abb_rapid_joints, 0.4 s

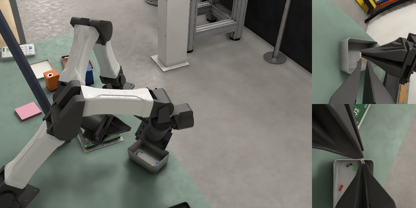R joints 44 44 62 75 60 40, 287 68 81, -36 36 -86, 2 93 38, 5. L joints 79 21 105 66 143 -19, 252 59 103, 76 27 -59, 65 -36 67, 9. Camera 720 -691 916, -34 70 -63, 90 44 0
T_ROB_R: MoveAbsJ [43.5,43.8,61.9,75.1,59.6,40.1], vmax, fine, tool0;
T_ROB_R: g_MoveTo 4.6;
T_ROB_L: MoveAbsJ [79.3,21.0,105.0,66.4,142.8,-18.6], vmax, fine, tool0;
T_ROB_L: g_MoveTo 9.1;

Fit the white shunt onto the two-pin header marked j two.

T_ROB_R: MoveAbsJ [43.6,43.8,61.9,75.1,58.9,40.2], vmax, fine, tool0;
T_ROB_R: g_MoveTo 2.2;
T_ROB_L: MoveAbsJ [79.3,21.0,105.1,66.1,142.7,-18.6], vmax, fine, tool0;
